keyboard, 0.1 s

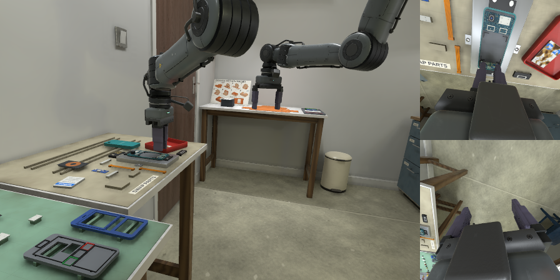R 238 103 1045, 0 100 0, 97 0 25, 94. L -149 214 768, 0 100 0, 27 0 96, 20. Base. Camera 268, 1 24 97, 100 -4 0

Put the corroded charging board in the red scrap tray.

L> f4
